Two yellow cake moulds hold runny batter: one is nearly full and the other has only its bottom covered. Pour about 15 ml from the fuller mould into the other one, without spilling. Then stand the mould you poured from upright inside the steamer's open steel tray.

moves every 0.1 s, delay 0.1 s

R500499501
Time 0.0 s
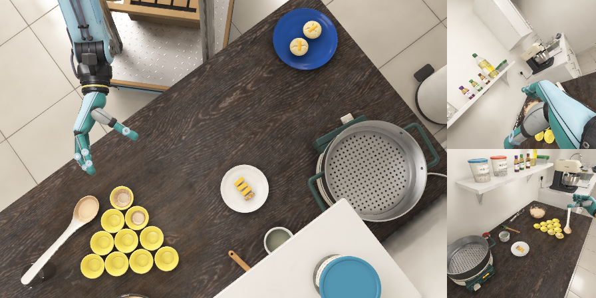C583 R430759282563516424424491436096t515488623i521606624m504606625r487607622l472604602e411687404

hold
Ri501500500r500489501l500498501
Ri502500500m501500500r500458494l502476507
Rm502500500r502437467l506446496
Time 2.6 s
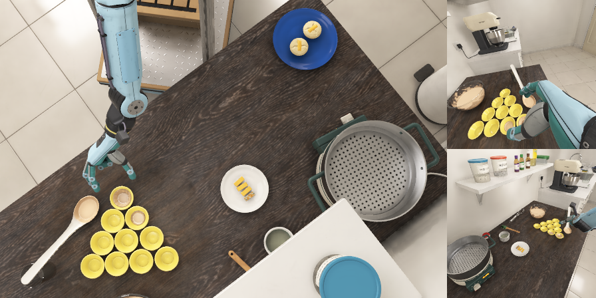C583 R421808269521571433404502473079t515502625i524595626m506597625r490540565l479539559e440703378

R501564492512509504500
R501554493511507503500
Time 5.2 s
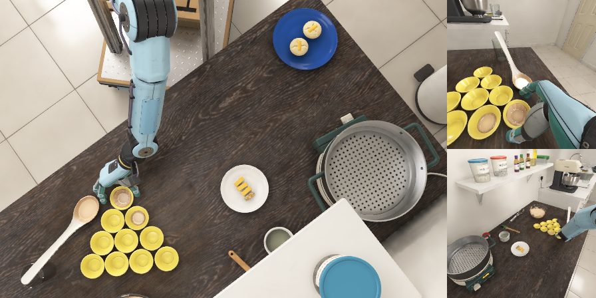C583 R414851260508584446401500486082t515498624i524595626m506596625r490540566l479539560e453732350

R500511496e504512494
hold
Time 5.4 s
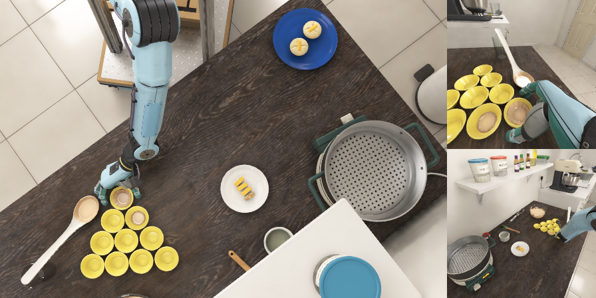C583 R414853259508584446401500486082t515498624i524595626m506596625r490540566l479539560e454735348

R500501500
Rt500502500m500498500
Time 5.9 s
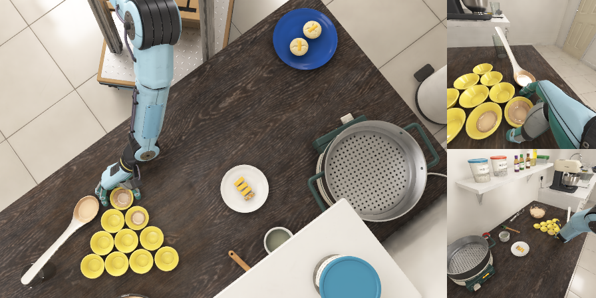C583 R414855259508584446401500486079t515500624i524594626m506594625r490540566l479539560e455737348

Rt500505500i500497500m500495500
Rt500505500i500497500m500495500
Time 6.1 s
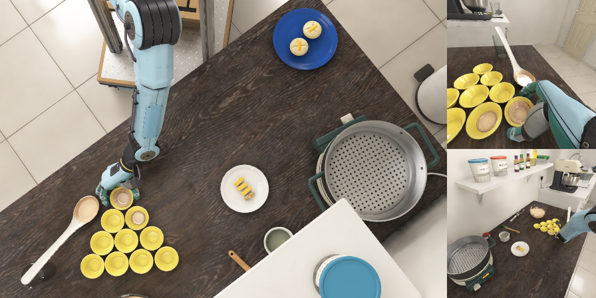C583 R414855259508584446401500486073t515504624i524592626m506590625r490540566l479539560e455737348

Rt500505500i500497500m500495500
Rt500505500i500497500m500495500
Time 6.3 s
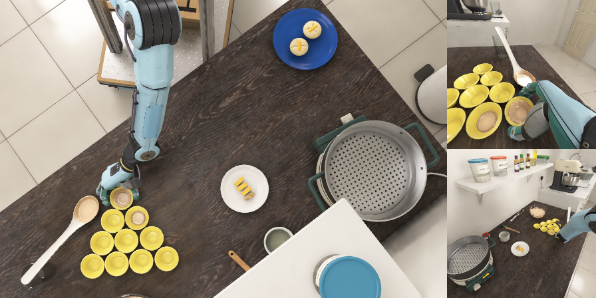C583 R414855259508584446401500486067t515506624i524590626m506587625r490540566l479539560e455737348

Rt500504500i500497500m500495500
Rt500499500i500501500m500495500
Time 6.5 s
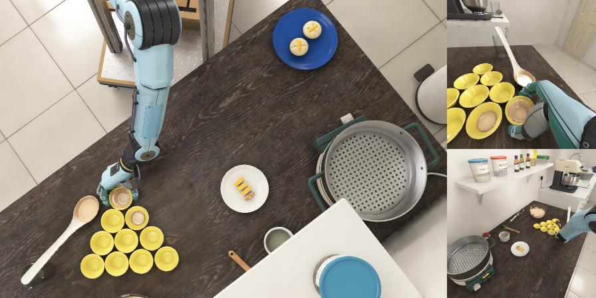C583 R414855259508584446401500486063t515509624i524589626m506584625r490540566l479539560e455737348

Rt500499500m500495500
Rt500504500i500499500m500499500l500500499
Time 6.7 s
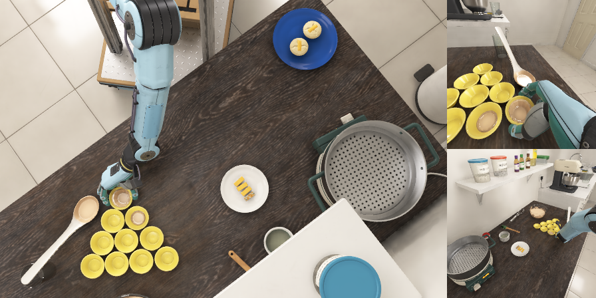C583 R414855259508584446401500486061t515509624i524588626m506582625r490540566l479539560e455737348

Rt500507500r500500497l500500498
Rl501500497
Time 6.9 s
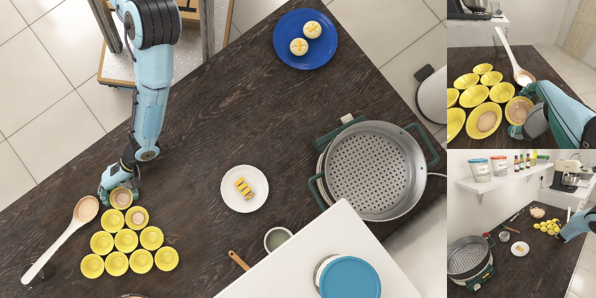C583 R414855259508584446401500486062t515508624i524589626m506581626r490540566l478539560e455737348

Ri500498500m500498499r500500497
Rt500504500r500501498l501501498
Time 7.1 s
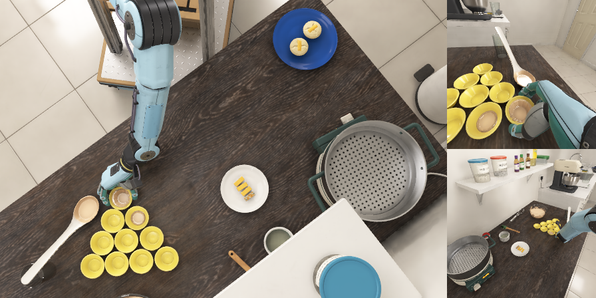C583 R414855259508584446401500486060t515511624i524589626m506582626r490540564l478539558e455737348

Rr500501498l500501498
hold
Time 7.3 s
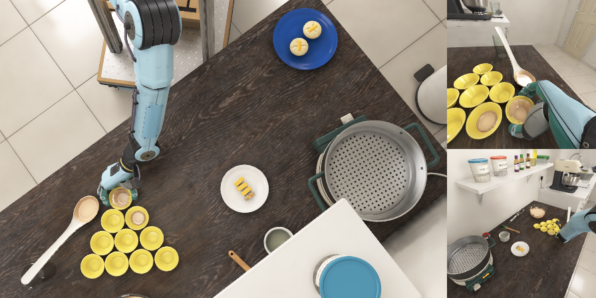C583 R414855259508584446401500486060t515511624i524589626m506582625r490540563l479539557e455737348

hold
hold
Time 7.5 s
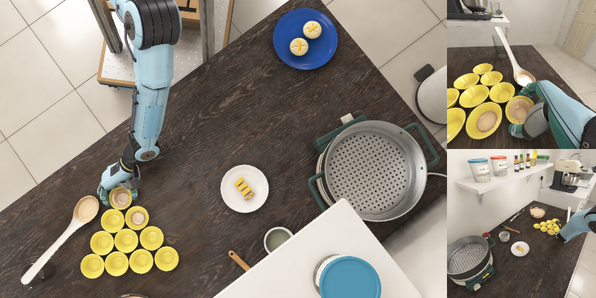C583 R414855259508584446401500486060t515511624i524588626m506582625r490541562l479540555e455737348

hold
hold
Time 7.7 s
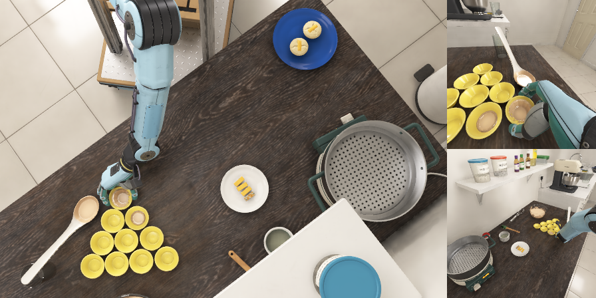C583 R414855259508584446401500486060t515511624i524588626m506582625r490541561l479540555e455737348

hold
hold
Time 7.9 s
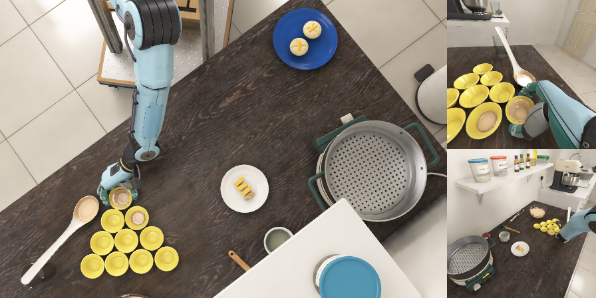C583 R414855259508584446401500486060t515511624i524588626m506582625r490541561l479540555e455737348

hold
hold
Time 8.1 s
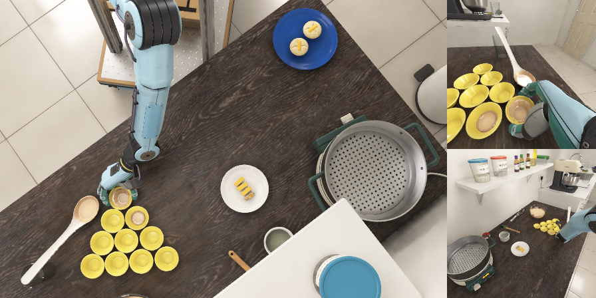C583 R414855259508584446401500486060t515511624i524588626m506582625r490541561l479540555e455737348

hold
hold
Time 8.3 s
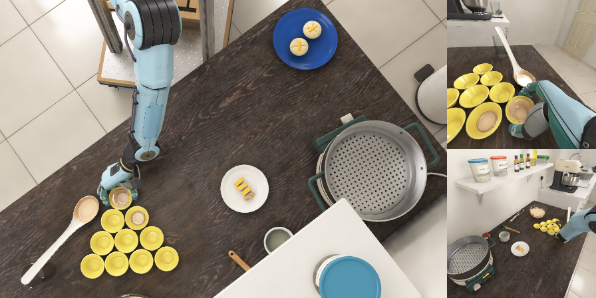C583 R414855259508584446401500486060t515511624i524588626m506582625r490541561l479540555e455737348

hold
hold
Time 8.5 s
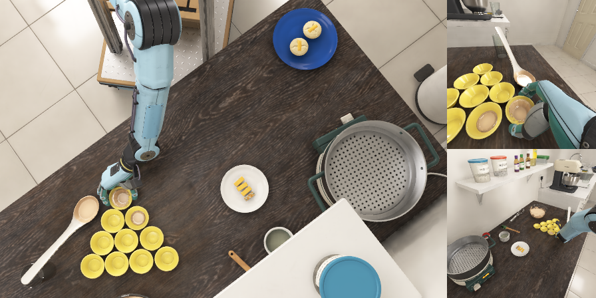C583 R414855259508584446401500486060t515511624i524588626m506582625r490541561l479540555e455737348

hold
hold
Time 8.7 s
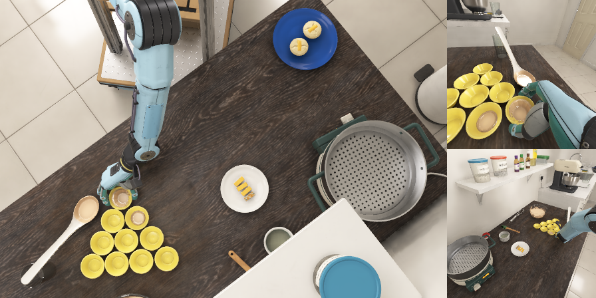C583 R414855259508584446401500486060t515511624i524588626m506582625r490541561l479540555e455737348

hold
hold
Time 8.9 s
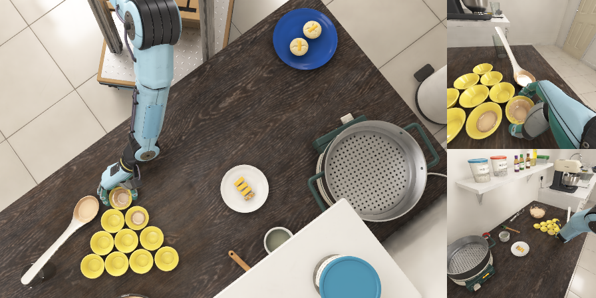C583 R414855259508584446401500486060t515511624i524588626m506582625r490541561l479540555e455737348

hold
hold
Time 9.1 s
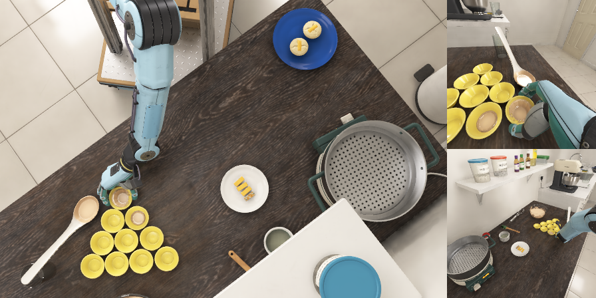C583 R414855259508584446401500486060t515511624i524588626m506582625r490541561l479540555e455737348

hold
hold
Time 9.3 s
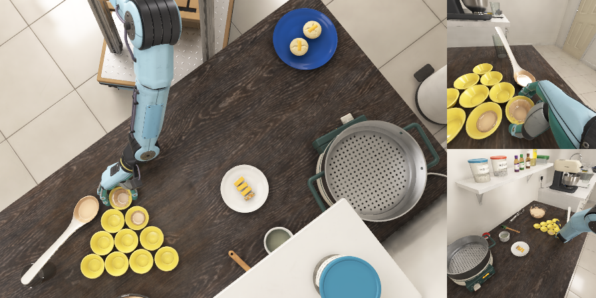C583 R414855259508584446401500486060t515511624i524588626m506582625r490541561l479540555e455737348

hold
R500494501
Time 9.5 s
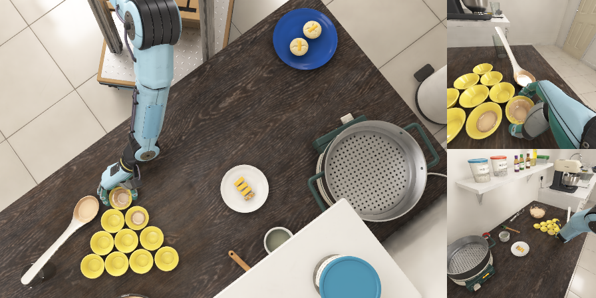C583 R414855259508584446401500486060t515511624i524588626m506582625r490541561l479540555e455737348

R501488500
R502480500
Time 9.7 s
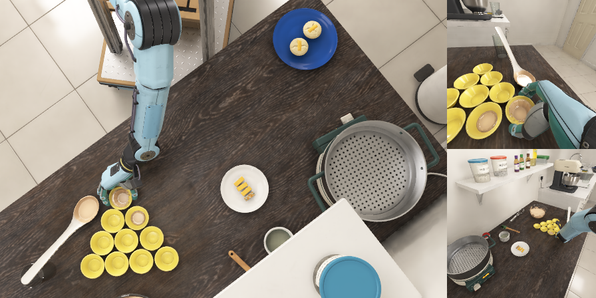C583 R414854259508584446401500486060t515511624i524588626m506582625r490541561l479540555e455737348

R504475499
R509475496501500500500
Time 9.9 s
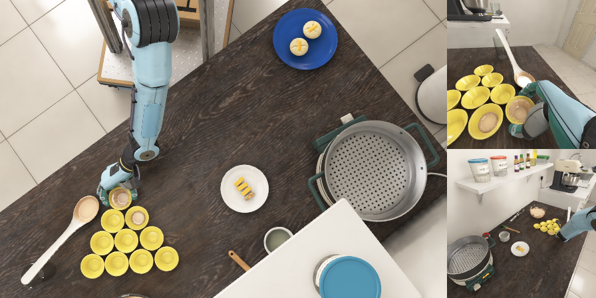C583 R414852259508584446401500486060t515511624i524588626m506582625r490541561l479540555e454735348

R516478492502500501500
R523486489
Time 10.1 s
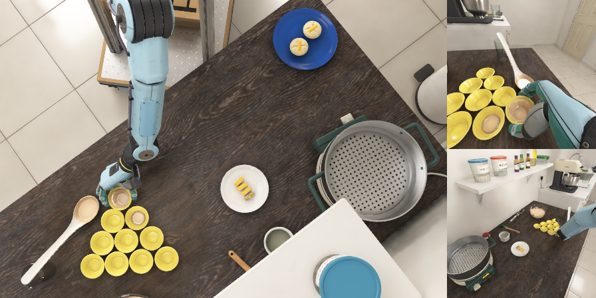C583 R415848258508584446401500486060t515511624i524588626m506582625r490541561l479540555e451731350

R526493488502500501500
R524498489502500501500
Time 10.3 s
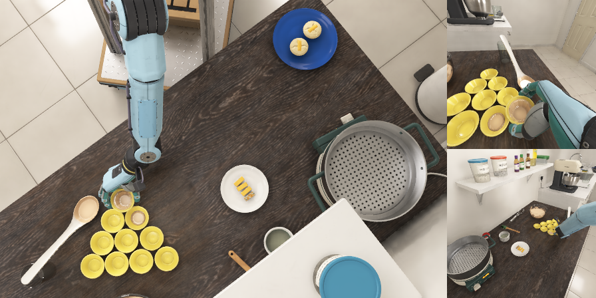C583 R418845257507584447401500486060t515511624i524588626m506582625r490541561l479540555e449729350

R519500491
hold
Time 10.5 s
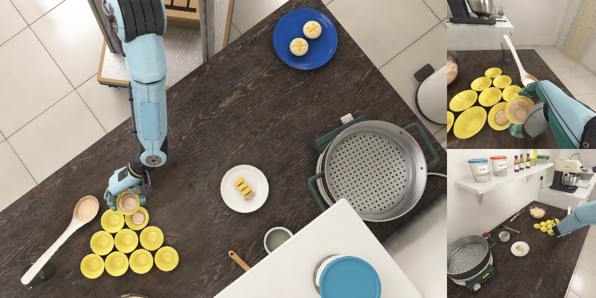C583 R423845255507585448401499486060t515511624i524588626m506582625r490541561l479540555e448730349

hold
R502499500
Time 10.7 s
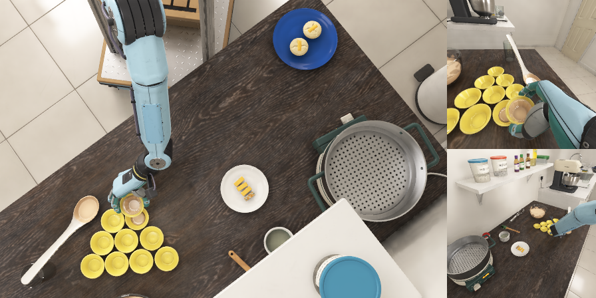C583 R425845254506585448401499486060t515511624i524588626m506582625r490541561l479540555e448730348

hold
hold
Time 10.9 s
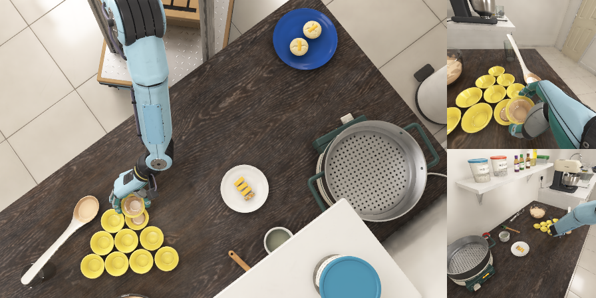C583 R425845253506585448401499486060t515511624i524588626m506582625r490541561l479540555e448731348

hold
R500498500503500501500
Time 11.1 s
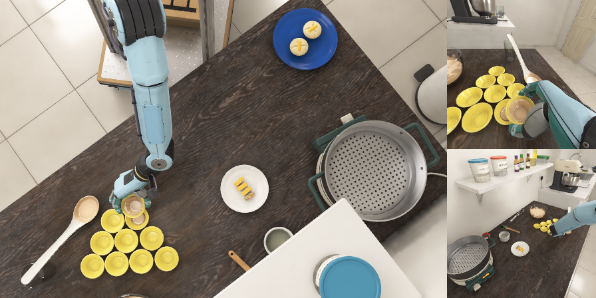C583 R426845253506585448401499486060t515511624i524588626m506582625r490541561l479540555e448731348

R501497499507500501500
R501496498512500502500
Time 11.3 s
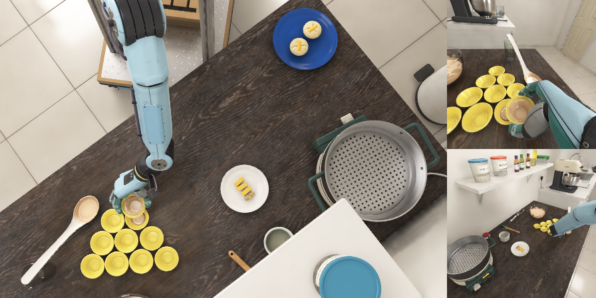C583 R426845253506586449401499486060t515511624i524588626m506582625r490541561l479540555e448731348

R501495497516500502500
R500495497519500502500
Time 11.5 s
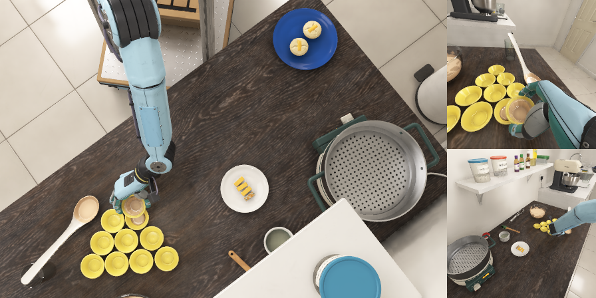C583 R426845253505588454401498486060t515511624i524588626m506582625r490541561l479540555e445730346

R500495496521500502500
R500495496523500503500
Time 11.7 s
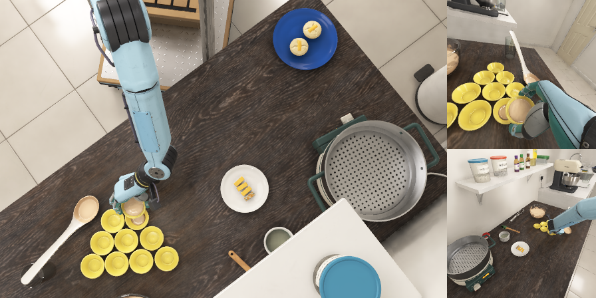C583 R426845253504593462401498486060t515511624i524588626m506582625r490541561l479540555e440730344

R501495496523500503500e481516481
R501495496523500503500
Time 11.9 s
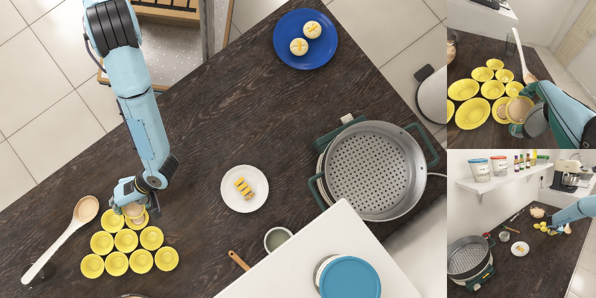C583 R426844252502596474401498486059t515511624i524588626m506582625r490541561l479540555e435731341

R501496496521500502500
R501497496520500502500
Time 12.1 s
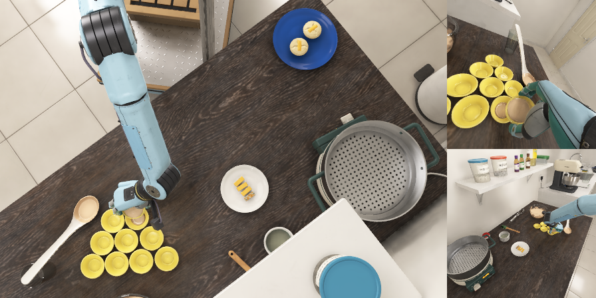C583 R426844252500599486401498486059t515511624i524588626m506582625r490541561l479540555e433734338

R501497496517500501500
R500498497513500501500
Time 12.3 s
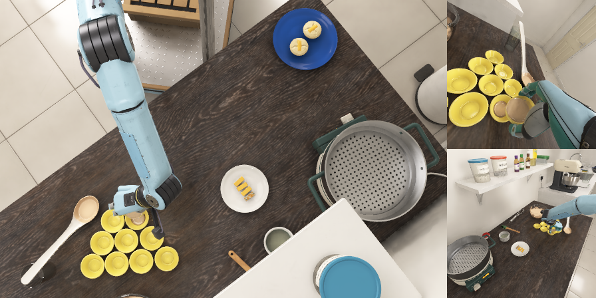C583 R426843252499600498401498485059t515511624i524588626m506582625r490541561l479540555e431738335

R500498498508500501500
R500498500505500501500
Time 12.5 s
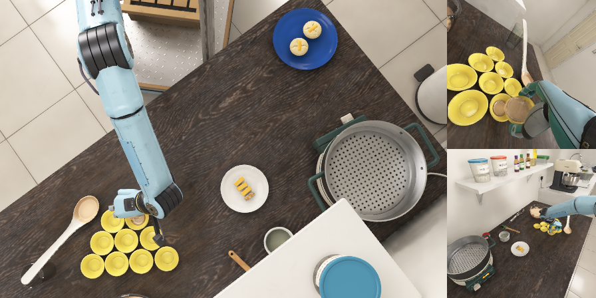C583 R426843251498600506401499485059t515511624i524588626m506582625r490541561l479540555e430741333

R500498500503500501500
R500498500503500500500
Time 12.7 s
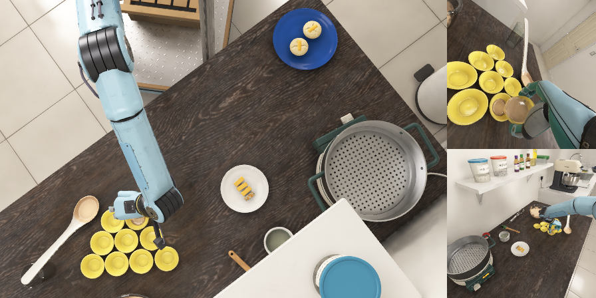C583 R426843251497599510401499485059t515511624i524588626m506582625r490541561l479540555e430743332

R500498500
R500498500502500500500
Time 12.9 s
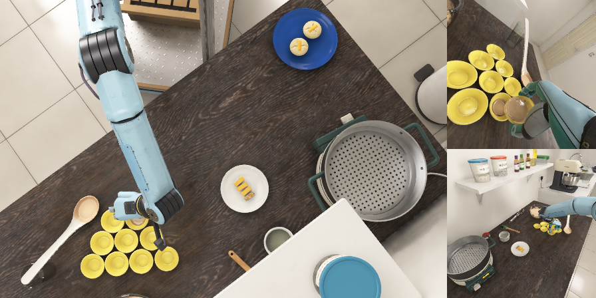C583 R426843251497599511401499485059t515511624i524588626m506582625r490541561l479540555e429744331

hold
R500498500502500500500
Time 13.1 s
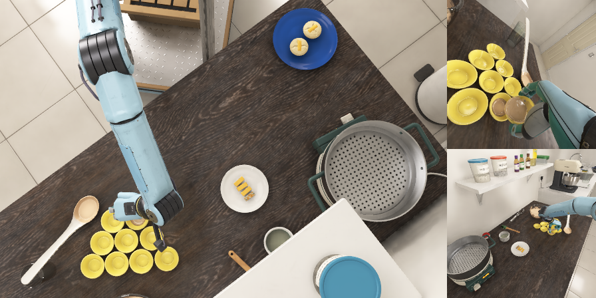C583 R426843251497599513401499485059t515511624i524588626m506582625r490541561l479540555e429744331

hold
hold
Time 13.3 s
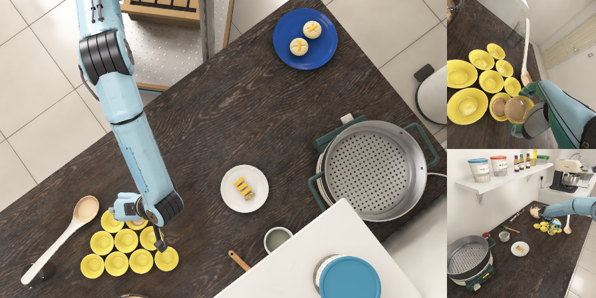C583 R426843251497599513401499485059t515511624i524588626m506582625r490541561l479540555e429745331

hold
hold
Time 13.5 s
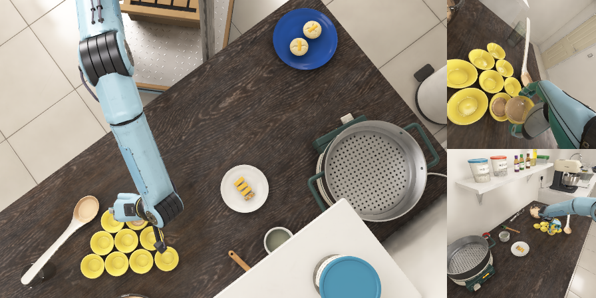C583 R426843251497599514401499485059t515511624i524588626m506582625r490541561l479540555e429745330

hold
hold
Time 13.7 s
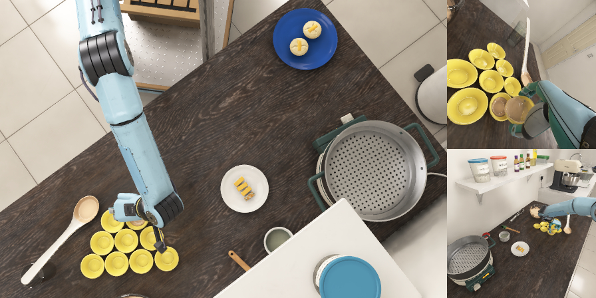C583 R426843251497599514401499485059t515511624i524588626m506582625r490541561l479540555e429745330

hold
R500499503496500500500
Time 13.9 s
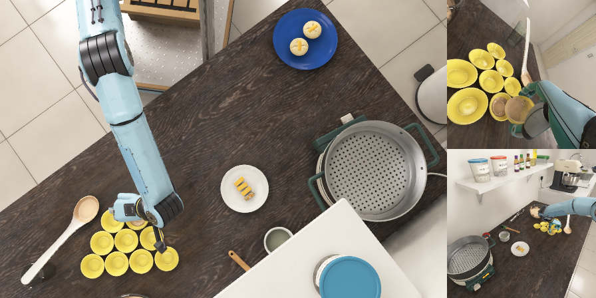C583 R426843251497599514401499485059t515511624i524588626m506582625r490541561l479540555e429745330

R500500504491500499500
R500500506484500498500
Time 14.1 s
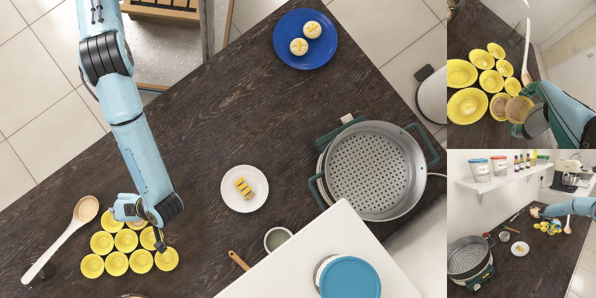C583 R426843251497599514401499485059t515511624i524588626m506582625r490541561l479540555e429745330

R499501507479500497500
R499501509476500497500e513468524
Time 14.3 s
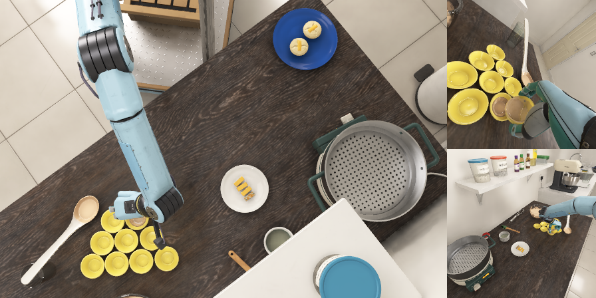C583 R426843251498600507401499485059t515511624i524588626m506582625r490541561l479540555e429742332

R498501509475500497500e518472524
R500501508474500497500e523477524
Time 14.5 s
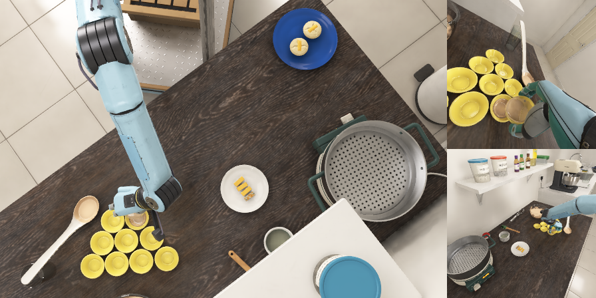C583 R426844252500600494401499486059t515511624i524588626m506582625r490541561l479540555e431737336

R499502508474500496500e527483523
R499503507474500496500e534490522
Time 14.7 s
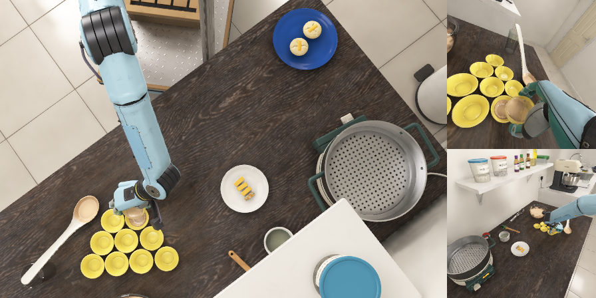C583 R426844252501598480401498486059t515511624i524588626m506582625r490541561l479540555e434732340

R499503507475500496500
R500503506478500497500
